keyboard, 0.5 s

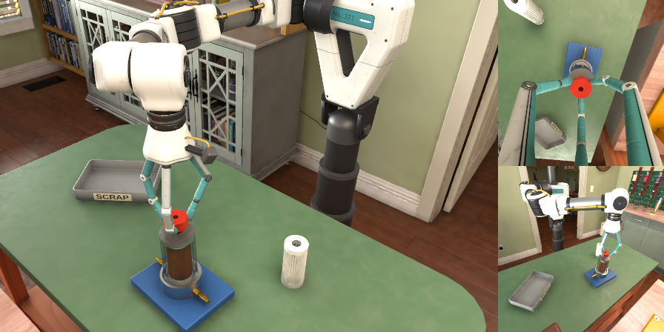R -124 546 619, -1 100 0, -88 0 -48, 38, tips 0 -25 199, 22 13 199, -21 14 199. Camera 744, 1 56 83, 100 -2 0

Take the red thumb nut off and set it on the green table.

> r2 w1 q24 x15 middle 0 -2 -1
